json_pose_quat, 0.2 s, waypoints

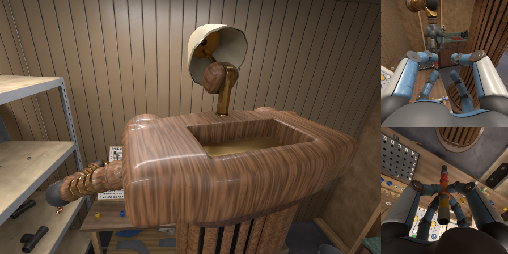R 402 -80 304, 0 0 -100, 51 86 0, 24, tips 0 -23 177, 21 0 178, 0 21 178, -22 0 177. L 515 257 399, -51 -86 -3, -62 34 71, 51, tips 0 35 179, 35 0 179, 0 -35 179, -35 0 178. Base. Camera -453 298 1127, 86 -33 -39, -33 -94 5
{"right": {"position": [0.402, -0.080, 0.304], "rotation": [0.001, -0.264, -0.965, 0.001], "gripper": 0.024, "thumb": [0.000, -0.023, 0.177], "index": [0.021, 0.000, 0.178], "middle": [0.000, 0.021, 0.178], "ring": [-0.022, 0.000, 0.177]}, "left": {"position": [0.515, 0.257, 0.399], "rotation": [0.690, 0.568, -0.440, 0.089], "gripper": 0.051, "thumb": [0.000, 0.035, 0.179], "index": [0.035, 0.000, 0.179], "middle": [0.000, -0.035, 0.179], "ring": [-0.035, 0.000, 0.178]}, "base": [0.000, 0.000, 0.000]}

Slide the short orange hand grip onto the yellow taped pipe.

{"right": {"position": [0.402, -0.080, 0.296], "rotation": [0.000, -0.264, -0.965, -0.001], "gripper": 0.009, "thumb": [0.000, 0.002, 0.162], "index": [-0.016, 0.000, 0.151], "middle": [0.000, -0.013, 0.155], "ring": [0.013, -0.002, 0.152]}, "left": {"index": [0.035, 0.001, 0.179], "middle": [0.000, -0.036, 0.179]}}
